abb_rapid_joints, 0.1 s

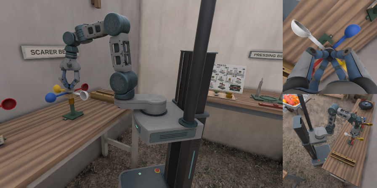R joints 8 30 0 110 -15 62 13, 528 -196 204, 17 2 -99, 78 -61 12, 16, tips 0 -18 155, 17 0 156, 0 17 156, -18 0 155. Torso joints 573. Base. Camera 311 680 444, -24 -91 -33, -97 24 4
MoveAbsJ [8.1,30.0,0.1,110.3,-15.1,61.9,13.3], vmax, fine, tool0;
g_MoveTo 16.0;
Set_thumb [0.0,-17.7,155.2];
Set_index [17.0,0.0,155.5];
Set_middle [0.0,17.3,155.6];
Set_ring [-17.7,0.0,155.4];
Set_torso [573.2];
Set_base [0.0,0.0,0.0];

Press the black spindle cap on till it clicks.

MoveAbsJ [8.0,29.9,0.0,110.4,-15.1,61.8,13.3], vmax, fine, tool0;
g_MoveTo 0.6;
Set_thumb [0.0,-6.7,149.2];
Set_index [-4.0,-3.0,143.5];
Set_middle [-1.0,-4.7,142.6];
Set_ring [4.3,-3.0,141.4];
